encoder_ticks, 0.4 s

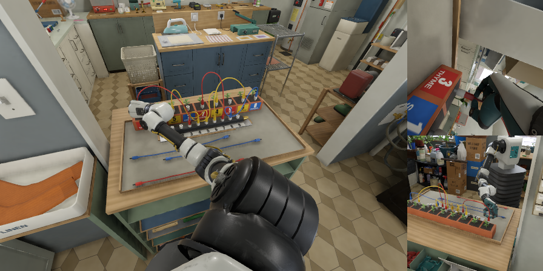R joints 23 33 76 34 -26 -79, 634 -534 133, 66 -67 -35, 72 70 2, 0, tips 17 36 107, 19 55 108, 6 45 63, -10 43 56, -22 42 51. Torso joints 381. Base. Head -62 45. Camera 34 -71 645, 32 -62 -71, -88 -47 1
2313,2427,2910,2431,1754,1152,0,17,36,107,19,55,108,6,45,63,-10,43,56,-22,42,51,381,0,0,2048,1345,2560

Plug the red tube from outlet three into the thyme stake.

2312,2428,2919,2421,1732,1165,0,19,52,97,22,40,98,6,45,63,-10,43,56,-21,42,51,380,0,0,2048,1346,2560
